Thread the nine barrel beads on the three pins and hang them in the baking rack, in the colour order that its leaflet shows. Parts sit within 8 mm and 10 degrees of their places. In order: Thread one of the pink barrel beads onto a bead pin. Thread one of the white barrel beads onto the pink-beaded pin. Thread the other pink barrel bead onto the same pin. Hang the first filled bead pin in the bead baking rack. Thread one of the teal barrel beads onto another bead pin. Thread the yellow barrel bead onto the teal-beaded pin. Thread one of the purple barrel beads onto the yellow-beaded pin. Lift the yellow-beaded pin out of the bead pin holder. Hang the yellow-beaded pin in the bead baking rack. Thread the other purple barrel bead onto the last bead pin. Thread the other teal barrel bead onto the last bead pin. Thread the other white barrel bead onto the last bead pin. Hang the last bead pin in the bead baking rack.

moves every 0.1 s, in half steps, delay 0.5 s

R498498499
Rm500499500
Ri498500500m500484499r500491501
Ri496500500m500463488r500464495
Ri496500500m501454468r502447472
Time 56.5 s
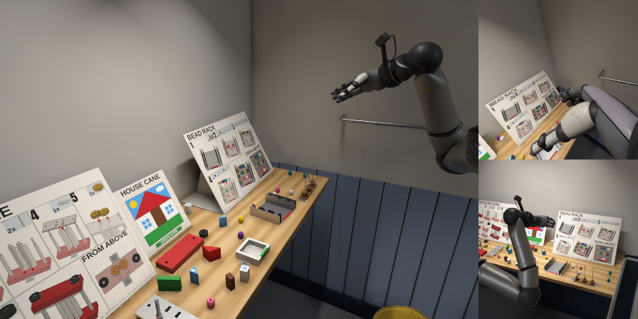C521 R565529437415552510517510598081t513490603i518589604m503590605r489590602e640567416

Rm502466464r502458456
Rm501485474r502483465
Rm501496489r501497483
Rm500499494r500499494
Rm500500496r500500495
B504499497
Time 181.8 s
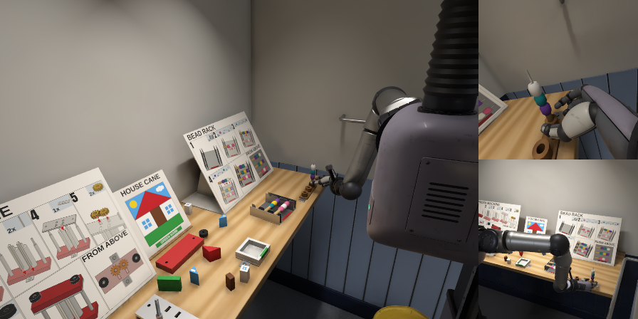C521 R573622498429537560565500576021t513516604i512562605m506536562r492534555e607537450

Rt500504500i500496500
Rt500504500i500496500
Rt500504500i501496500
Rt500504500i501496500
Rt500504500i501496500
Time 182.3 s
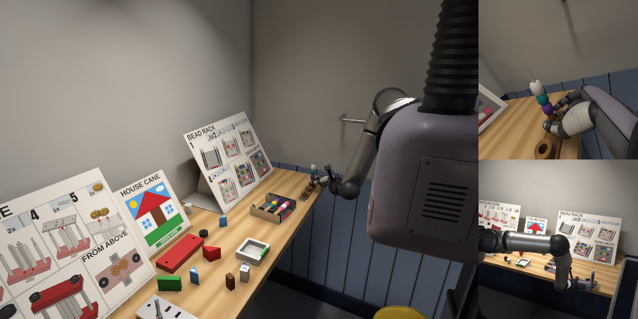C521 R572622499430537560565500576012t513523604i512557605m506536562r492534555e608538449

Rt500504500i500496500
Rt499500500i500496500
Rt500504499i500497499
Rt501509497i501494497m500500498r500500498
R498490499t501513495i501491496m500500497
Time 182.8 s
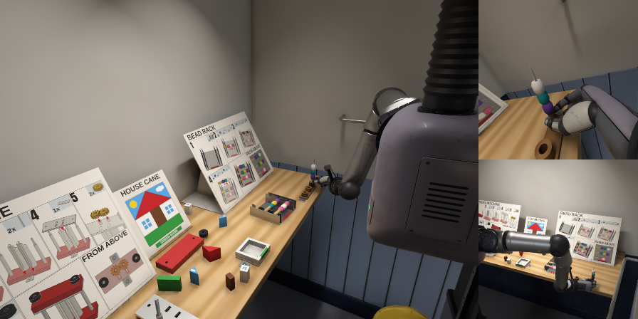C521 R572622499429537560565500576003t513528605i513551605m506536562r492534555e608538449

R498474499t501512496r500500497
R494456495498502499500i502490497m500500497
R486438488494504500500r500500498
R476442482487510500500m500500497r500500498
R465458476477518499500e454428498
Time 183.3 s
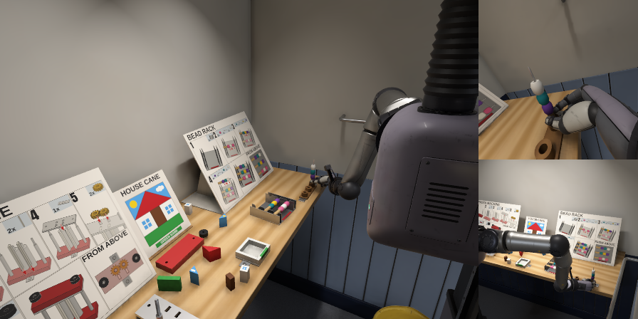C521 R572622499429537560565500576001t513530605i513549605m506536562r492534555e608538449

R456478468467526498500m500500497r500500498e457440495
R450490463463528497500e463452495
R445494459460530498500m500500498r500501498
R444494458460530498500
R444494458460530498500m500501498
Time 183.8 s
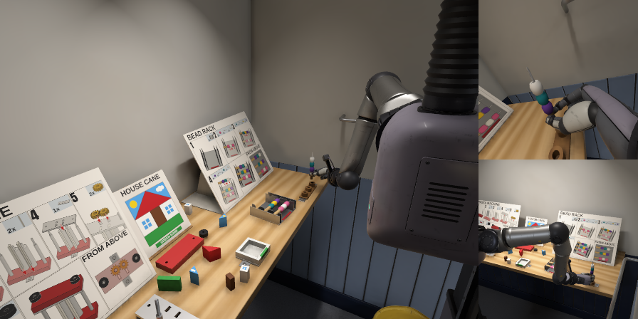C521 R569613497432540561568503574000t513531604i514549605m506537557r492534551e601527450

R445494456460528498500
R444496458460528498500r500501499
R444496458460528498500
R445496459460530498500
R445494459460530498500
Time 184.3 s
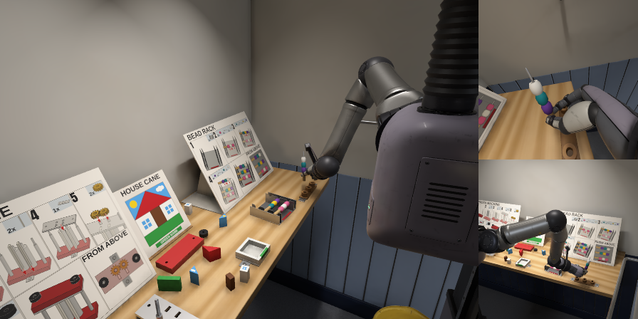C521 R560611490445558561581520555000t513531604i514549605m506537554r492535548e594517449

R445494459459530499500
R445496459459530499500
R447496460459530499500
R449496462460530498500
R452496464460530498500
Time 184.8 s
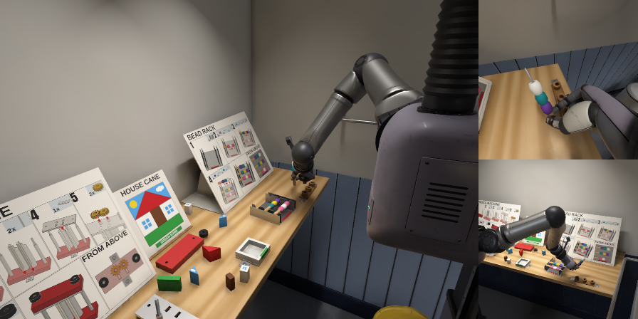C521 R550611482457573553590529532000t513531604i514549605m506538553r492536547e590514449

R456498468459530499500
R461498472459530499500
R465500476459530499500
R459500471460530498500
R446504462462530499500
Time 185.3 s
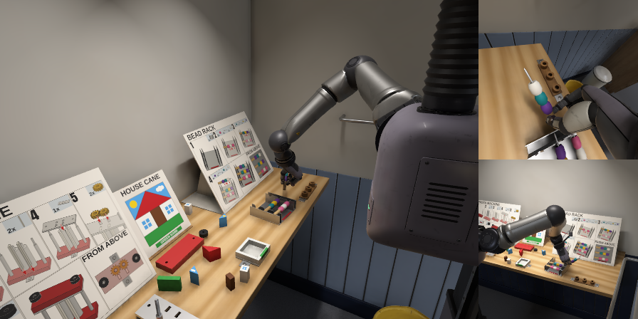C521 R539611474469587538594533502000t513531604i514549605m506538553r492536547e583516450

R435508453462528499500t502510496
R429510448460528500500e442540498
R435512450462528499500e447546497
R441514455462528499500
R456512465469524500500
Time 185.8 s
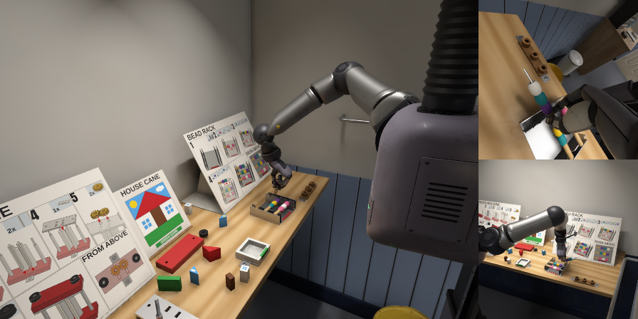C521 R530611467477596515591527470000t513531604i514549605m506538553r492536547e576520450

R474506478
R489502488492506501500
hold
R500498497
hold
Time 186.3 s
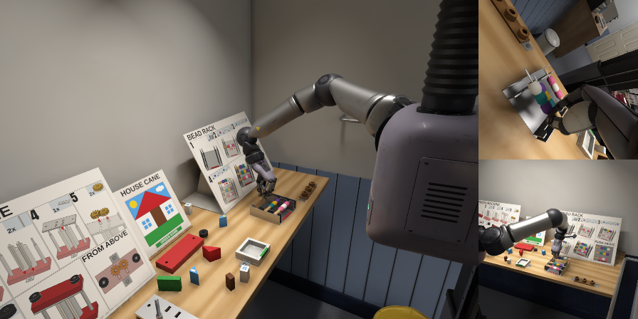C521 R516614456479598493583514446000t513531604i514549605m506538553r492536547e564527450

R501500498
R503510500497500503500
R503520503493498505500
R503524503
R500524500
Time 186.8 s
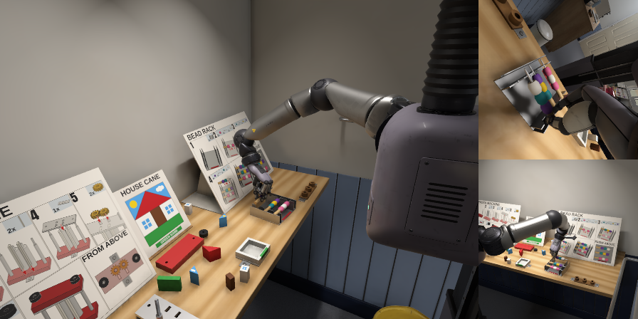C521 R514615454478597488580510441000t513531604i514549605m506538553r492536547e561530449

R500520497
R500516497
hold
hold
hold
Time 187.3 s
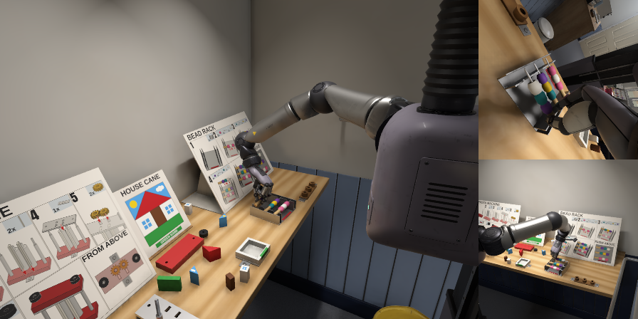C521 R514618455477596485581510442000t513531604i514549605m506538553r492536547e561533449

Rt502509497
hold
hold
R501500498t501505499i500495498
Rt499500500i500501500
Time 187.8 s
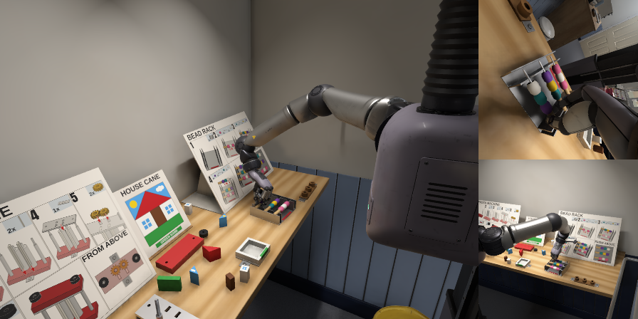C521 R514621455477596485581510442000t513531604i514549605m506538553r492536547e560534449

Rt500499500i500502500
R500500497t500498500i500503500
Rt500497500i500503500
R500494497t500493500i500506500m500500502r500499502
R500478497i499505500m500500505r500499504
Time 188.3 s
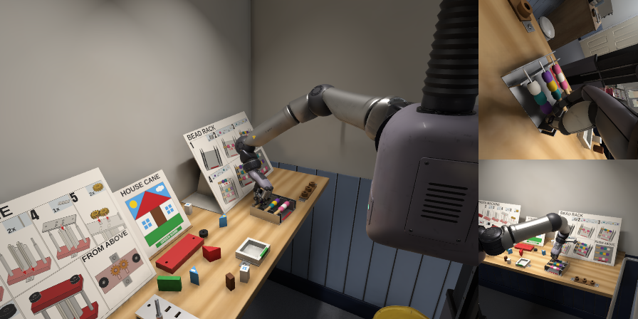C521 R514621455477596485581510442001t513530604i514549605m506538553r492536547e560534449

R503458497r500499505
R509432492t500498500m499500505r500499505
R521414484m499499504r500499504
R538408477t500499500
R550412469m500500503
